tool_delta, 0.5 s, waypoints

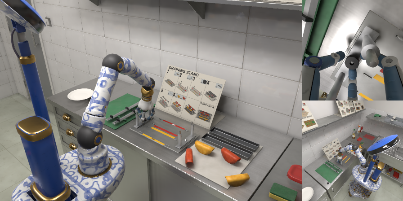R -76 878 1414, -14 98 14, 73 20 -66, 36, tips 0 -26 146, 23 13 146, -23 13 146. Base. Camera 1816, -2 47 88, 100 4 0

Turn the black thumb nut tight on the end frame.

R520495500500500500499i500500500m500501500 B500500500
